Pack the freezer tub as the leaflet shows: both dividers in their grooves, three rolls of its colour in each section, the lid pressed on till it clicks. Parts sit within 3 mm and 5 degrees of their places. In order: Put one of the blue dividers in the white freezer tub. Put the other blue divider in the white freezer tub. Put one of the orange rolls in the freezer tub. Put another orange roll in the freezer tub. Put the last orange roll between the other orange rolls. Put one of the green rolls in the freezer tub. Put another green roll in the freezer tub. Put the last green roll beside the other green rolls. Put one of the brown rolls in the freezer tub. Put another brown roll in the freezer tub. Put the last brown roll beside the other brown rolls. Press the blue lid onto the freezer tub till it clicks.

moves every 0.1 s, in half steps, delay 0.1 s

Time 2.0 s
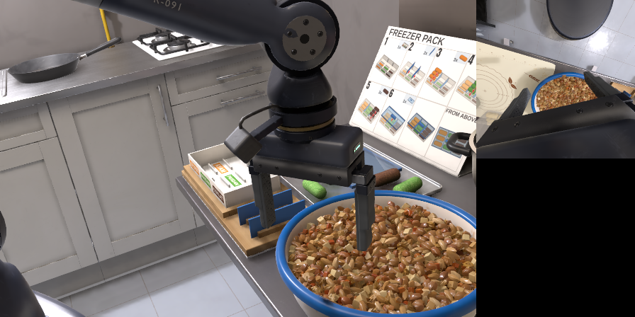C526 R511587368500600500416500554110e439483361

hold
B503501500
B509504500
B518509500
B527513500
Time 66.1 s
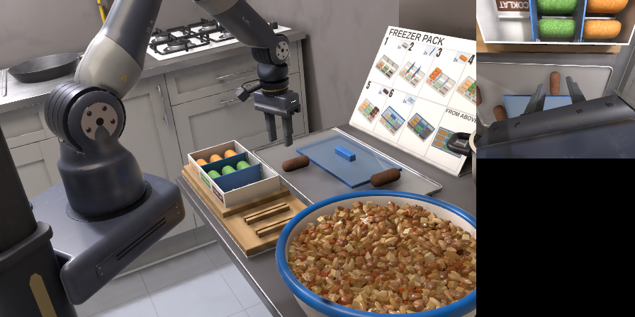C526 R511628529499600500443500582043e470504495

R533530513499538498500
R517538506500522500500
R509538501500510500500
R502524499
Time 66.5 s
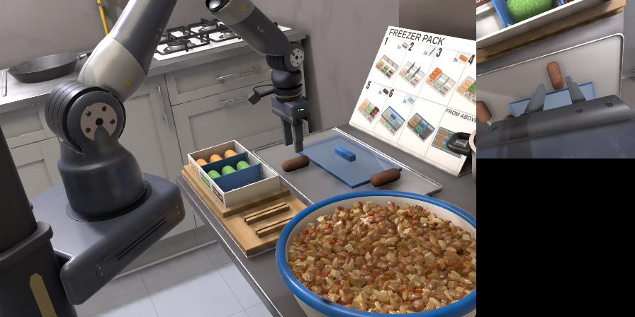C526 R516635531499600499460500592043e475510498

R499508498502500499500
hold
hold
hold
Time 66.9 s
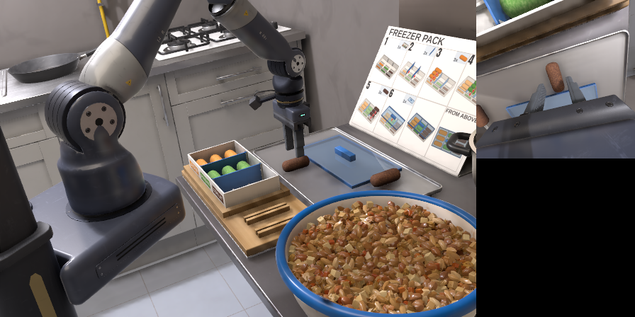C526 R517637531500600500461500592043e476512498

hold
hold
R497498499
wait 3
R499514498
R500530500
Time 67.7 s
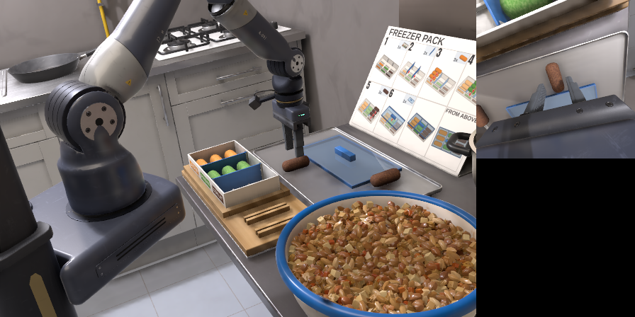C526 R516637531500600500461500592043e476512498

R500534500
R499528498500502500500
R499514498
hold
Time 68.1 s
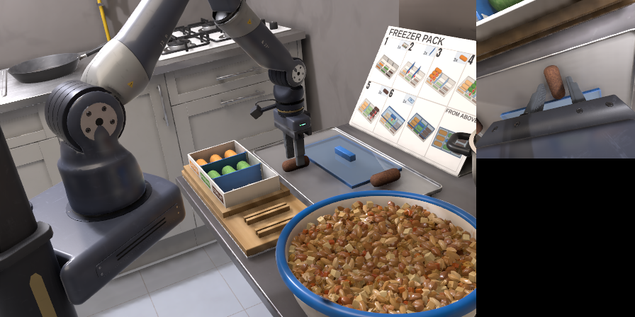C526 R516644531500600500462500592043e479517501

hold
R499498498500500500477
hold
hold
hold
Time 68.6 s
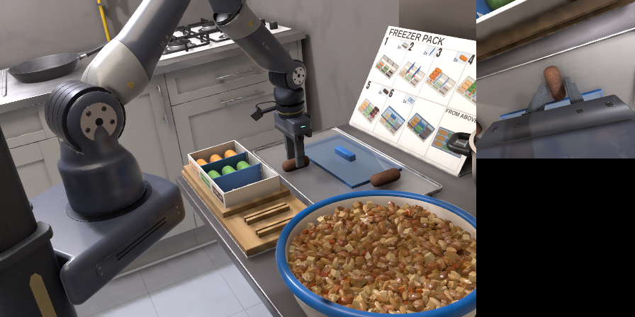C526 R516645531500600500462500592034e479517501

hold
hold
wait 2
R500476500
R500450500
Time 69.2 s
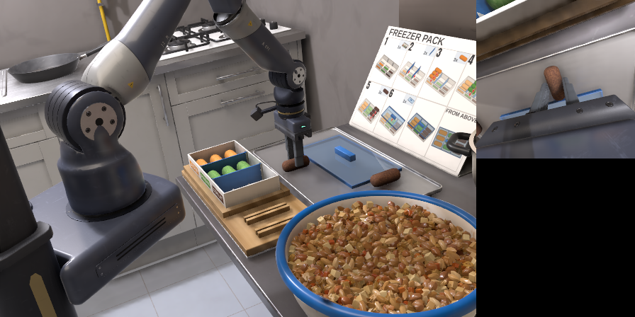C526 R516644531499600500462500592029e479517501

R499428496500498500500
R495418493501494497500
R487424483500478496500
R479442472502460495500
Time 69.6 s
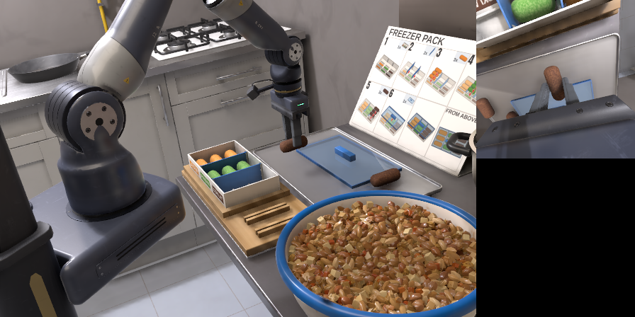C526 R516628531501600501458500591029e473507496

R473468463502448493500
R471488455501442491500
R469498456500438489500
R469498456500438487500
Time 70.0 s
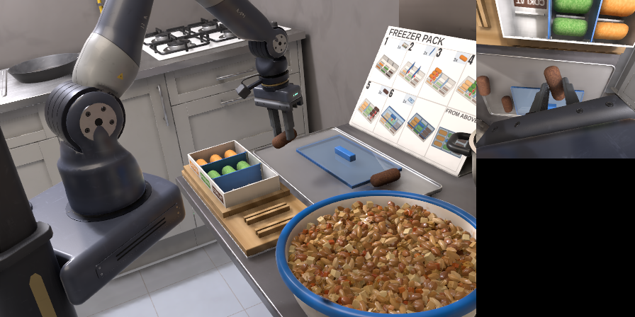C526 R510623522507600503425503566029e466498489

R469498456498440488500
R468498454496440489500
R468498454496438489500
R469498456495438487500
